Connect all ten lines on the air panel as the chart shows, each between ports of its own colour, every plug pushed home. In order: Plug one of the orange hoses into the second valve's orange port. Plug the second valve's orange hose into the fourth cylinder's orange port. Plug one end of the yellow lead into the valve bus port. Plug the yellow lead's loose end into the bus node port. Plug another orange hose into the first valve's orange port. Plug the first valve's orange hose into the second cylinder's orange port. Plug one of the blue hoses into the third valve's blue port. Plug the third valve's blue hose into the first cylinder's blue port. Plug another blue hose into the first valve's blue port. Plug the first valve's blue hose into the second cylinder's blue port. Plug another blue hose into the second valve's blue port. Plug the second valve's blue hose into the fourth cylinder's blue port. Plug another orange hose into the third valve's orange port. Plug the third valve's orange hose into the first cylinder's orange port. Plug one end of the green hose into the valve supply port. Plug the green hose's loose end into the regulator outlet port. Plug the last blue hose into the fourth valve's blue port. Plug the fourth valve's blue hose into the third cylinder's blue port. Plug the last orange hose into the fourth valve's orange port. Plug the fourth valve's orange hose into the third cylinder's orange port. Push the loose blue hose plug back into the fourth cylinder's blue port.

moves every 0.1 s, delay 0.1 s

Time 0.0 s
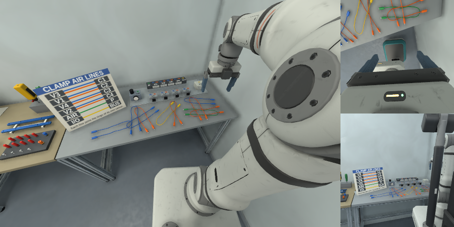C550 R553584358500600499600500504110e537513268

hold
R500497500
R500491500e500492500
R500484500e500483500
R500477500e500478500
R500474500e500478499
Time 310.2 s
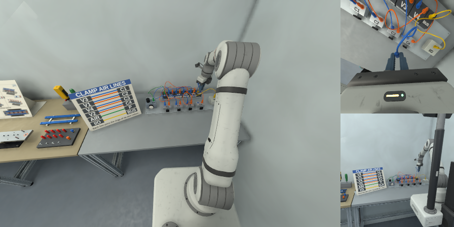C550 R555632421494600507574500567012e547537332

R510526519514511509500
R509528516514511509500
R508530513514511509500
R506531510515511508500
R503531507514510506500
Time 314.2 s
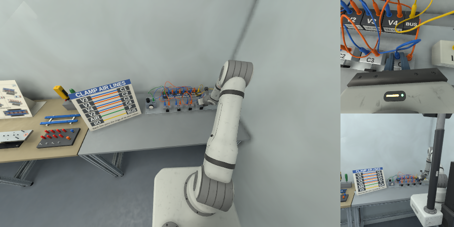C550 R563676436479573565595500531021e560556346

R503488490
R506475480500501499507
R510465471498502499500
R512463466495502499540
R516464465492504498540
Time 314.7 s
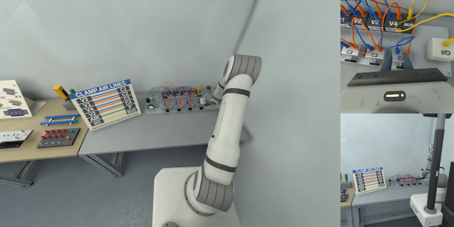C550 R565667428481574565596500529029e560547339

R519466465490505497533
R523469465489505497500
R527473466489505498500
R531475466490506498500
R533476465489506498500
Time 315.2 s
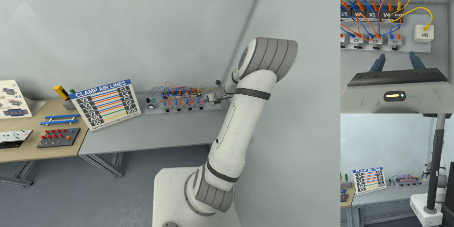C550 R576649410488584553598500522070e559531320

R534477465489506498500
R534479467489506498500
R530482471490505499500
R525485477492504499500
R515491487495502499500
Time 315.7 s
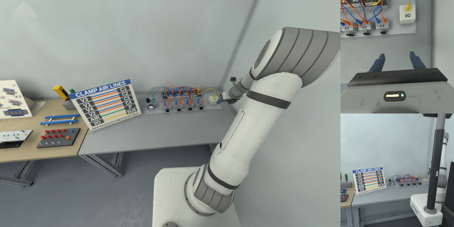C550 R593638393495592538599500512070e560524307

R505497495
hold
hold
hold
hold
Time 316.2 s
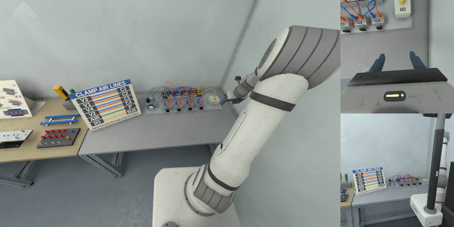C550 R596635389497594534600500510070e560524305

hold
hold
hold
hold
hold
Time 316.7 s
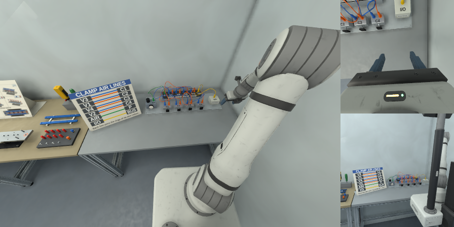C550 R596635390497594534600500510070e560524305

done
